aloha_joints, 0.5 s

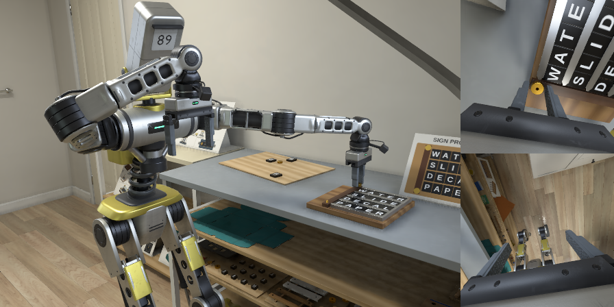R joints 109 33 -74 100 -68 112 -106, 386 -120 307, 0 0 -100, 0 -100 0, 110. L joints 87 18 98 43 -93 -83 -61, 481 576 52, 0 0 -100, 1 -100 0, 32. Torso joints 398. Base. Camera 1120 -726 519, -68 69 -24, 72 70 -4
[1.518, 0.321, 1.711, 0.746, -1.628, -1.450, -1.058, 0.29, 1.899, 0.577, -1.291, 1.752, -1.191, 1.954, -1.851, 1.00, 0.398, 0.000, 0.000, 0.000]

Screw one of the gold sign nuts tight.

[1.510, 0.320, 1.693, 0.746, -1.609, -1.458, 0.110, 0.29, 1.900, 0.577, -1.291, 1.751, -1.191, 1.955, -1.852, 1.00, 0.398, 0.000, 0.000, 0.000]
